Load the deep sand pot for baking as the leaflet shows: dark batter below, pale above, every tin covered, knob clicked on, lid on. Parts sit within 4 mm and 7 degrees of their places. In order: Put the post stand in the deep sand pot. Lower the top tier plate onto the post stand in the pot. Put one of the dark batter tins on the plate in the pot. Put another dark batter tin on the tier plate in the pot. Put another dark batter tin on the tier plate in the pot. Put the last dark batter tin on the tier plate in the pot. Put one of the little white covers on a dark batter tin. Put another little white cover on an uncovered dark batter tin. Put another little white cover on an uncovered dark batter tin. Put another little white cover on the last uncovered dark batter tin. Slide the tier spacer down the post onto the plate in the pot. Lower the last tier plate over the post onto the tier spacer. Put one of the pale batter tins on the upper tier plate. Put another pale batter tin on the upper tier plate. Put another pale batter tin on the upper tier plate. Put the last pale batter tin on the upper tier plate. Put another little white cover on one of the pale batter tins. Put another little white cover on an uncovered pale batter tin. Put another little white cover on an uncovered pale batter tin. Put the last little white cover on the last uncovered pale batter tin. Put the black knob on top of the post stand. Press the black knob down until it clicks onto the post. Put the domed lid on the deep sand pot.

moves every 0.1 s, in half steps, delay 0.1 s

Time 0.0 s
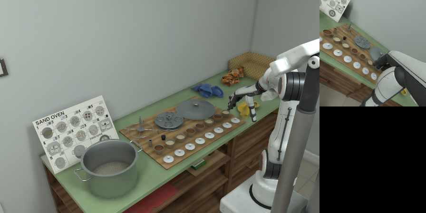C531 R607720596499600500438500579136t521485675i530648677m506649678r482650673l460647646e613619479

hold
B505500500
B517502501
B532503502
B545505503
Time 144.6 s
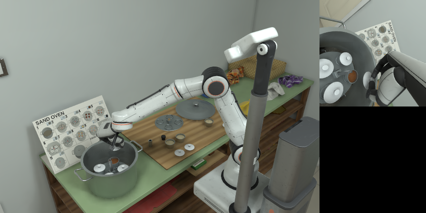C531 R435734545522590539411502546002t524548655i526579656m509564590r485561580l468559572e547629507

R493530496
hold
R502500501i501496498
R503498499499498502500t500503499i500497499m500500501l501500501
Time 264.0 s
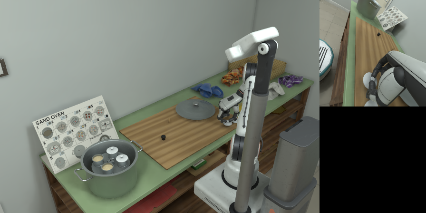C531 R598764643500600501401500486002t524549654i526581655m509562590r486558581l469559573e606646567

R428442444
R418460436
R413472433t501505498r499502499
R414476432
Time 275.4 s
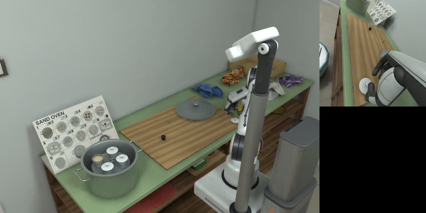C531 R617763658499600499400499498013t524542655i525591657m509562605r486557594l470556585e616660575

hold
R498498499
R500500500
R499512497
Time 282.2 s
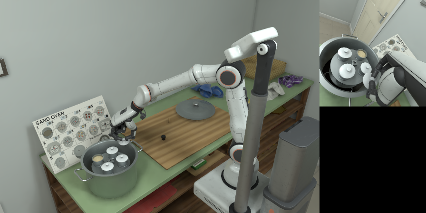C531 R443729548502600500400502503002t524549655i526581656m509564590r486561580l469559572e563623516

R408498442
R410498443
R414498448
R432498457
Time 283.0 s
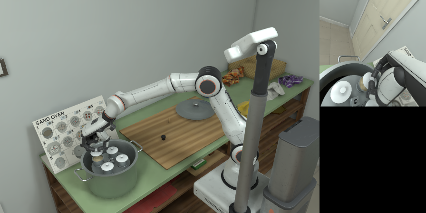C531 R416730532501600501400501503002t525549655i526581656m509564589r485562579l468559572e545630515

Rt500503499i501497499m500500501r500499501
R502498501499500502500i500498499m500499503r500499503l501499502
Rm500499505r500498504l502499503
R504508500t500503499m500499505r500499504l501499504
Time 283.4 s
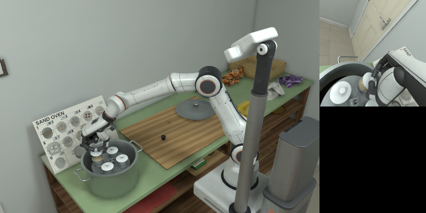C531 R416730532500600500400500503002t525549655i526581656m509563593r486560583l469558575e546630516

R506530501m500499504r500499503l501499503
R506542501
R504534502
R503520499499500502500
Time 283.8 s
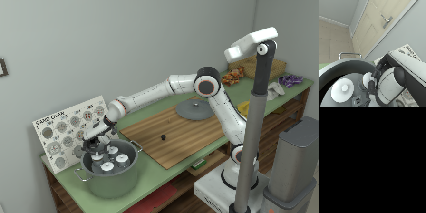C531 R417737532500600500400500503002t525549655i526581656m509562596r486559585l469557577e544632516

R502510496
R502504496t500501499i500499499
Rt501500500i500499500
Rt500499500i500501500
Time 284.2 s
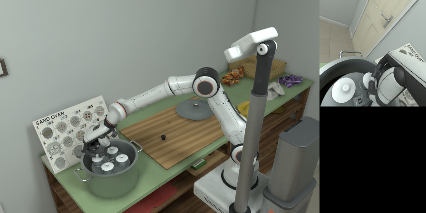C531 R417739532500600500400500503003t525547655i526582656m509562596r486559585l469557577e543632516

Rt500498500i500502500
Rt500497500i500503500
Rt500497500i499503500
Rt500497500i499504500
hold
Ri499503500
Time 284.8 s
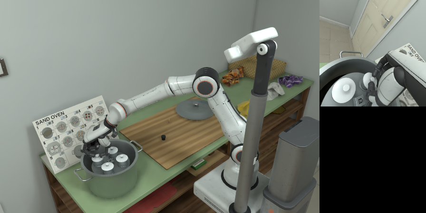C531 R417739532500600500400500503010t525544655i525587656m509562596r486559585l469557577e543632516

Ri500501500
Ri500499500
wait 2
R503478499t500501500
R503456499
R503442499i500501500m500500503r500500503l500500502
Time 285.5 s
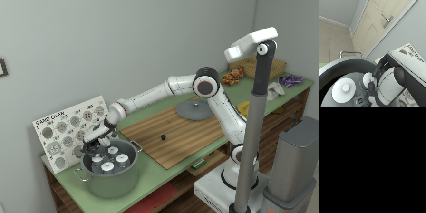C531 R417736531500600500400500503009t525544655i525587656m509562596r486559585l469557577e545631516

R503446499t500501500r500498504
R502466501m499501505r500497505l500500502
R502488501m500500503r500498504l500500502
Rm500500503r500500503l500500502
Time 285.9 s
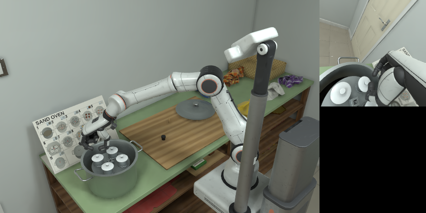C531 R417727531499600500400499503009t525544655i525588656m509562600r486556590l469557580e547630515

Rm500500503r500501502l501500502
Ri500500501r500501502l501500502
Rt500496505i498507508
Rt499480517i496525519m500500501r500500501l500499502
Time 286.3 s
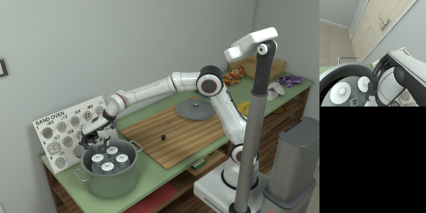C531 R417728532500600500400500503011t525544656i524590660m509562603r486557593l469557583e547630515

Rt498459521i495545519m500500502
Rt501452514i499544510l501499501
Rt499464503l501499501
Rt498482498i502514497
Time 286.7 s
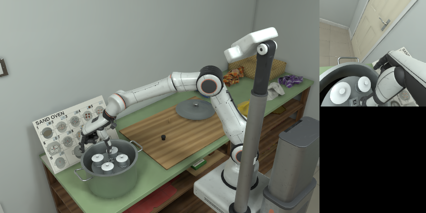C531 R417728531500600500400500503088t524492677i521642678m509562605r486557594l470556584e547630515

Rt497492498
Ri500504499
R504492500t499506501i499491502
R506472501t500511501i500484502
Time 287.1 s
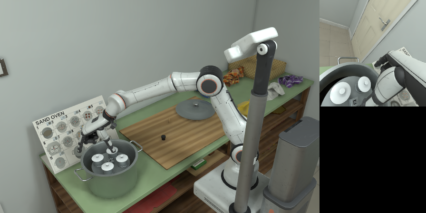C531 R417727531500600500400500503096t521487676i521646677m509562605r486557594l470555585e547630515

R511452508t500512501i500484501
R534452534t500511500i500489500
R563470561t500511500i500489500
R580484576t500511500i500488500
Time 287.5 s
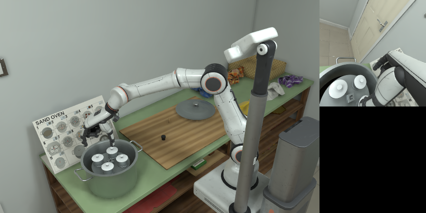C531 R424719539499600500400499503070t521503677i521626678m509562605r486557594l470555585e554626516

R581494577t500511500i500489500
R581500577t500511500i500489500
R580502576t500510500i500488500
R581508577500498496500t500510500i500488500
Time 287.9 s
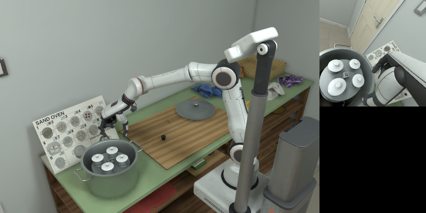C531 R441719555498600500400498503048t521517677i521610678m509562605r486557594l470555585e565623517

R580514576t500510500i500488500
R581522577t500510500i500494500
R580528576501498498500t500510500i500494500
R579536573t500505500i500499500
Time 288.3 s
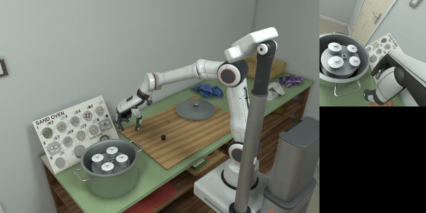C531 R457723571499600500400499501031t521529677i522600678m509562605r486557594l470555585e570622519

R577544573t500502499i500493499m500500499r500500499l500500499
R573548571t500502500i500498500m500499500r500500499l501500500
R572554570t500501500r500500499
R569556566501498498500t500505499i500497499m500500499r500500499l500500499
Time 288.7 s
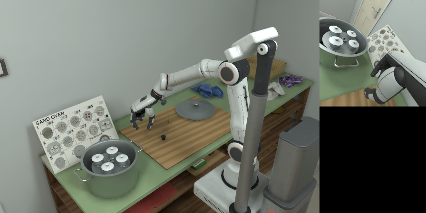C531 R473733587499600500400499501025t521532677i522597678m509561605r486557593l470555584e571623524

R568560563t500502500i499500500m500500501r500500501l500500501
R568560563i500499500m500500501r500500501l500500501
R568560563501500498500t500504499i500496499m500500498r500501498l501501498
R566558562501498498500t500501500i500501500m500501500r500501500l501500500
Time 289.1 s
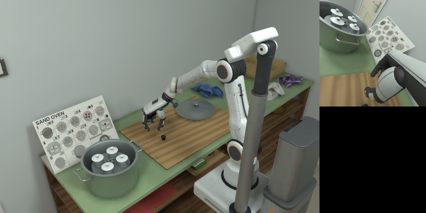C531 R488746601499600500400499500021t521535676i522595678m509561605r486557593l470555584e570626534

R561554560r500500501l500500501
R549544549
R537532533
R519514515
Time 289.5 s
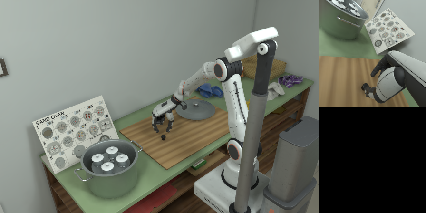C531 R499757612499600499400499499023t521535676i522597678m509562605r486557594l469555585e569630544

R507502504
hold
hold
hold
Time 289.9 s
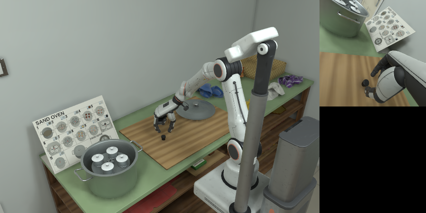C531 R499757612500600500400500499023t521535676i522597678m509562605r486557594l469555585e569630544

hold
hold
R501498498
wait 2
R497514496
R496532495
R497548496
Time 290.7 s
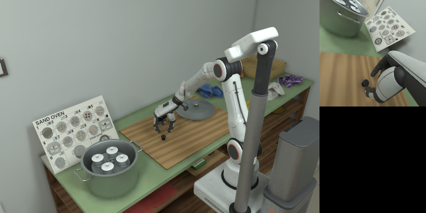C531 R499759612500600500400500499023t521535676i522597678m509562605r486557594l469555585e568631545

R499550497
R501540498
R501524498
R503510499
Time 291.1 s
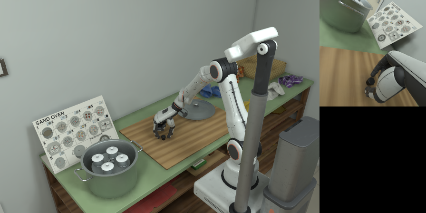C531 R498769612500600499400500499023t521535676i522597678m509562605r486557594l469555585e566634550

hold
hold
Rt500502500i499498500
Rt500505500i499496500
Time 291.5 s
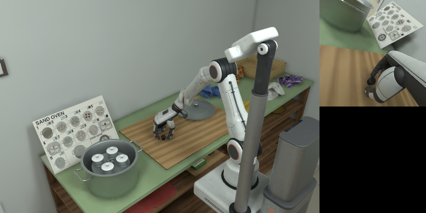C531 R498770612500600500400500499022t521536676i522597678m509562605r486557594l469555585e566634550

Ri500495500
Rt500504500i500494500
Rt500503500i501494500
Rt500503500i501494499
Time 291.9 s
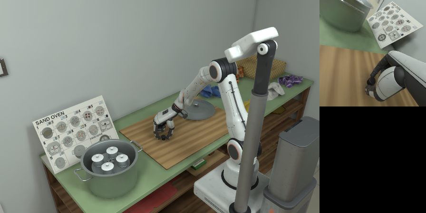C531 R498769612499600500400499499015t522541676i521592679m509562605r486557594l469555585e566634550

Rt500503500i501493499
Rt500503500i500494500
Rt500499500i499500500
R503502499501498498500t500503499i500497499m499500499r500500498l501500499
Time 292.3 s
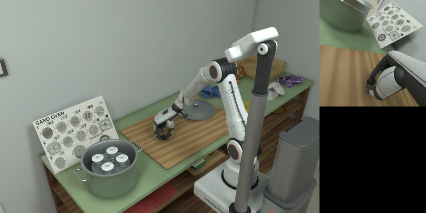C531 R498769612499600500400499499011t522543677i522589678m509562605r486557594l470555585e566634550

R503502499t500508498i501493497m500500495r500500496l501500496
Rt501512497i502488497r500500496
Rm500500495r500500496l501501496
Rm500500496r500500496l501501496
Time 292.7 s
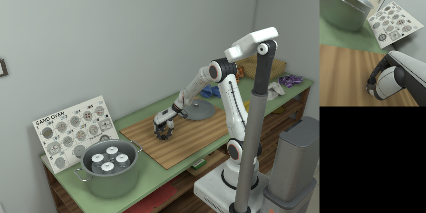C531 R498770612500600500400500498008t522545676i522586678m509563600r486557590l470556581e566634550

Rm500500496r500500496
Rm500500496r500501496l500501497
Rm500500496r500501496l500501497
R504496497m500500496r499501496l500501497
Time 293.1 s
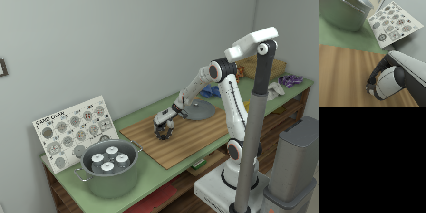C531 R498770612500600500400500498008t522545676i522586678m509563595r486558585l470557576e566634550

R504476497m500500496r499501496l500501497
R499448497t501508499i501492498m500500496l500501497
R490422488t501507499i501493498m500501497r500502498l500501498
R482412475t500506499i500495499
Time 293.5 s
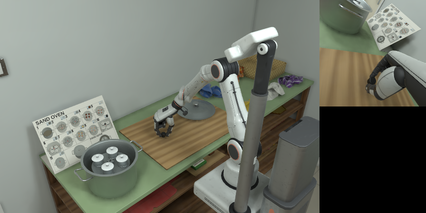C531 R498760611500600500400500498009t522545677i522586678m510563590r486559581l469559573e568630544

R467418455500494500500t501508498i501493498r500502499
R455428440498488499500t501509498i501492498r499502499
R446440431498484499500t501510497i501491497
R444444427498480499500i501490497
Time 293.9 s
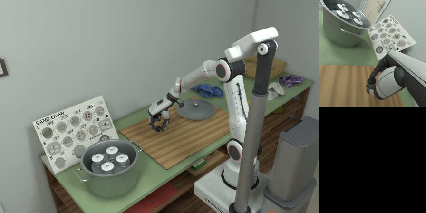C531 R487743597500600501401500489008t522545676i522586678m510564590r485561580l469559572e570625533

R443450424498478499500t501511497i502489497
R442452426499478502500
R441456423497478501500
R439460422497478501500
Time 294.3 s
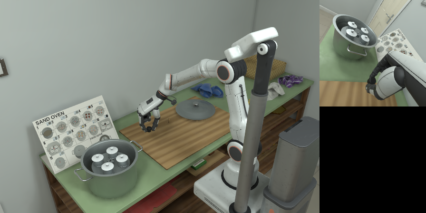C531 R474733581501600501404501473008t522545676i523586678m510564590r485561580l469559572e569624527

R437466419497476501500
R437470419497476501500
R438476417499476502500
R437482419499478502500
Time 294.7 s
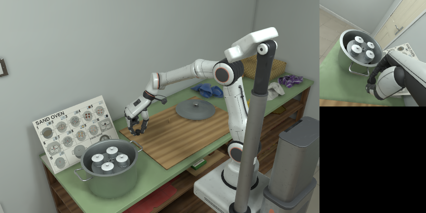C531 R461728565501600501409502458008t522545676i523586678m510564590r485561580l469559572e565624524

R437486419497478501500
R436490416497478501500
R438496417498478504500t501510498i501490498m500500499
R436498416498480504500t501511497i501489497
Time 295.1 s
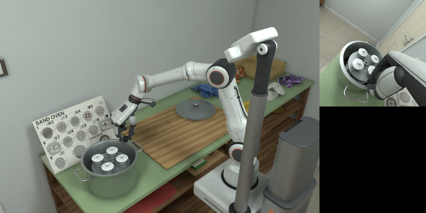C531 R447726547501600501418502443008t522545676i523586678m510564589r485561580l469559572e557627523

R437502419498482504500
R439506422496484503500
R454518442497490501500
R471526462
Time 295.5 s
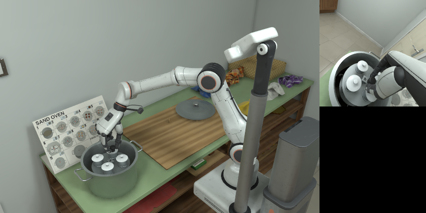C531 R434728531502600501425502434008t522545676i522586678m510564589r485561580l469559572e547631522

R489518483498500504500
hold
hold
Rt501508498i501493498
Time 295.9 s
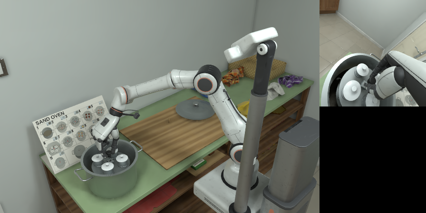C531 R432731529501600500425501434008t522545676i522586678m510564589r485561580l469559572e545632522

R503498499t501505499i500496499m500500501
R503500499502500501500m500499503r500499502l501499502
R503504499504500500500m499499504
R503508499506500501500r500499502l501499502
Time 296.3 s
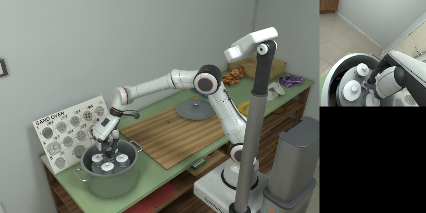C531 R432731529501600501425502434009t522545676i522587678m509563591r485560581l469558574e545631521

R503510499509500500500
R505510498509500500500
R505508498507500499500
R505508498507500499500
